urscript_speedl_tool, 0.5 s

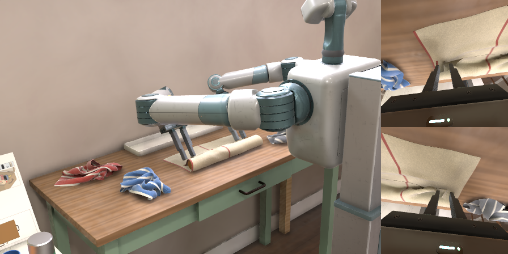R 185 723 1828, 36 82 -45, 77 0 63, 32. L -38 723 1646, 36 82 -45, 78 0 63, 31. Base. Camera 1622, -1 34 94, 100 4 0

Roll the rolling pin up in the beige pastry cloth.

speedl(in_tool([0.000, 0.001, -0.049, 0.01, 0.01, -0.01]), a=5) # right
rq_move(186) # right
speedl(in_tool([0.000, 0.001, -0.048, 0.00, 0.01, 0.00]), a=5) # left
rq_move(184) # left
set_base([0.000, 0.000, 0.000])
